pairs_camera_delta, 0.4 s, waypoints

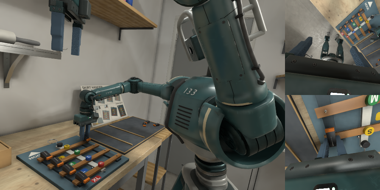R -295 211 836, -13 98 15, -49 7 -87, 21. L -183 -114 402, -13 98 15, -9 -16 98, 110. Base. Camera 425, 13 -98 -15

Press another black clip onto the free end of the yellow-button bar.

R: position x=-3 y=+27 z=+4 rotation rx=+0.2 ry=-0.1 rz=-0.1 grip=-9 | base forward=+0 left=+0 turn_left=+0.0
